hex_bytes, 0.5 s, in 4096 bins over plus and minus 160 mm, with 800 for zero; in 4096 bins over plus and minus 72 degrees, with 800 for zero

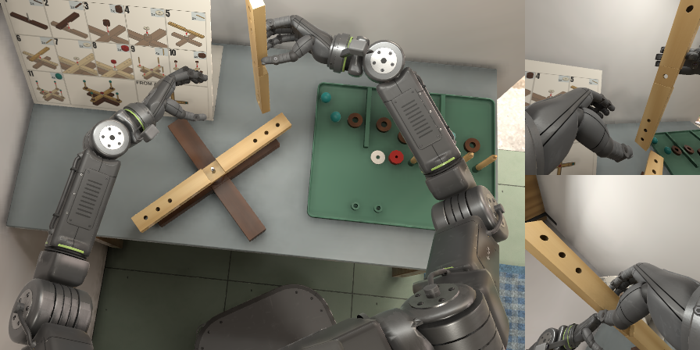R -1 789 421, -93 11 -34, -34 1 94, 30, tips 13 17 104, 18 60 105, 3 60 105, -10 60 102, -23 56 92. L -119 914 385, 82 57 11, 1 17 -99, 62, tips 13 -2 104, 18 -76 106, 3 -76 105, -10 -77 102, -24 -78 90. Base. Camera 1130, 0 97 25, 100 0 0

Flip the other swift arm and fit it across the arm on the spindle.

67683584B8088397FECF38008008008008008008008008008008008008008008008B97978BC8D49AB6B93CE800800800800800800800800800800800800800800800800800800
